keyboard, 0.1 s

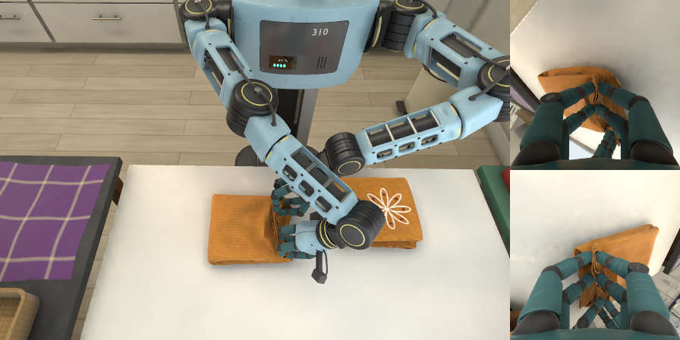R 66 711 249, -53 84 12, -85 -53 2, 1, tips 19 -10 130, 19 8 129, -19 8 130, -19 -8 130. L 58 708 354, -54 84 -9, 81 48 -33, 0, tips 19 9 129, 19 -6 127, -19 -7 128, -19 7 129. Base. Camera 749, -1 84 54, 100 1 0

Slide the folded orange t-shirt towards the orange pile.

R> d2 l1 x1 thumb 0 -2 0 index 0 2 1 middle 0 3 1 ring 0 -3 1 L> d1 r1 l1 thumb 0 3 2 index 0 -5 4 middle 0 -6 4 ring 0 6 4
